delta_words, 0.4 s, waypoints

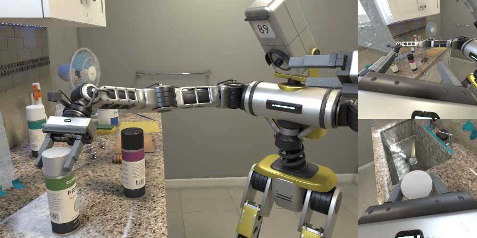R -282 281 623, -15 59 -79, -98 0 19, 63. L 261 75 623, -77 7 64, 60 42 68, 110. Camera 464, 0 27 96, 100 0 0

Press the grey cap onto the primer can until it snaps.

R down 4 tipaway 0 open 28 L right 0
